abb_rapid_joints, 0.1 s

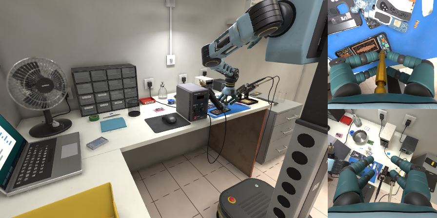R joints 74 80 -59 134 79 -68 121, 470 -222 1169, 58 27 -77, 42 -91 0, 35, tips 19 -26 131, 19 26 131, -19 26 131, -19 -26 131. L joints 61 8 -104 76 -115 68 -29, 400 -19 788, 0 0 -100, -27 -96 0, 14, tips 19 15 109, 19 -15 109, -19 -14 109, -19 14 109. Torso joints 785. Base. Camera -353 844 1214, 82 -41 -39, -46 -89 -2
T_ROB_R: MoveAbsJ [73.6,80.1,-58.7,133.7,79.1,-67.8,120.6], vmax, fine, tool0;
T_ROB_R: g_MoveTo 34.8;
T_ROB_R: Set_thumb [18.6,-25.5,131.0];
T_ROB_R: Set_index [18.6,25.5,131.0];
T_ROB_R: Set_middle [-18.6,25.6,130.9];
T_ROB_R: Set_ring [-18.6,-26.0,130.9];
T_ROB_L: MoveAbsJ [61.3,7.7,-103.6,75.7,-115.5,67.7,-29.3], vmax, fine, tool0;
T_ROB_L: g_MoveTo 13.5;
T_ROB_L: Set_thumb [18.6,14.8,109.1];
T_ROB_L: Set_index [18.6,-14.9,109.2];
T_ROB_L: Set_middle [-18.6,-14.3,109.2];
T_ROB_L: Set_ring [-18.6,14.2,109.0];
Set_torso [784.6];
Set_base [0.0,0.0,0.0];

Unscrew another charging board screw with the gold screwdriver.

T_ROB_R: MoveAbsJ [73.6,80.1,-58.7,133.7,79.1,-67.7,120.5], vmax, fine, tool0;
T_ROB_R: g_MoveTo 34.4;
T_ROB_R: Set_thumb [18.6,-25.3,130.9];
T_ROB_R: Set_index [18.6,25.6,130.9];
T_ROB_R: Set_middle [-18.6,25.6,131.0];
T_ROB_R: Set_ring [-18.6,-26.7,130.8];
T_ROB_L: MoveAbsJ [64.6,8.2,-107.6,75.5,-111.4,64.5,-67.7], vmax, fine, tool0;
T_ROB_L: Set_thumb [18.6,14.5,109.2];
T_ROB_L: Set_index [18.6,-15.0,109.1];
T_ROB_L: Set_middle [-18.6,-14.5,109.3];
T_ROB_L: Set_ring [-18.6,14.4,109.1];
Set_base [0.1,0.0,0.0];
